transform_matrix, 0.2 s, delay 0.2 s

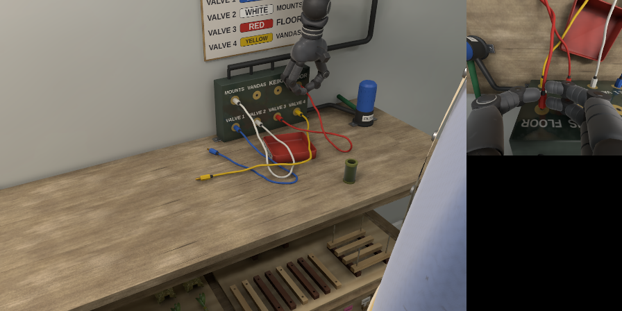R 748 -709 131, 11 -5 -99, 43 90 1, 7, tips 0 -18 159, 15 10 160, -15 13 161. Camera 99 365 650, 57 -64 -52, -76 -65 -3
matrix: -0.895 0.430 0.115 0.748 0.428 0.903 -0.045 -0.709 -0.123 0.009 -0.992 0.131; gripper: 0.007; thumb: 0.000 -0.018 0.159; index: 0.015 0.010 0.160; middle: -0.015 0.013 0.161

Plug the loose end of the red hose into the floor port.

matrix: -0.895 0.430 0.115 0.748 0.428 0.903 -0.045 -0.710 -0.123 0.009 -0.992 0.131; gripper: 0.000; thumb: 0.000 -0.010 0.156; index: 0.015 0.006 0.158; middle: -0.015 0.007 0.158
